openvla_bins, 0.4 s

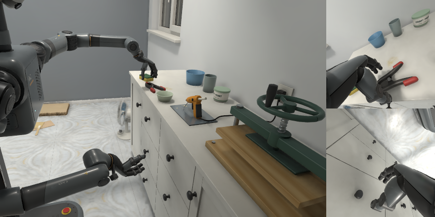R -94 234 956, 86 -22 46, -17 72 67, 62, tips 17 7 123, 27 86 125, 6 86 125, -16 86 121. L -89 -202 1397, 0 94 33, -77 21 -60, 74, tips 17 -1 124, 28 -92 125, 6 -91 125, -16 -90 121. Camera 689, 6 -91 -40

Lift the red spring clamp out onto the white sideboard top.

128 128 128 128 128 128 167 128 128 128 128 128 128 128 128 128 128 128 128 95 115 90 128 128 128 196 128 128 128 128 128 128 128 128 128 128 128 128
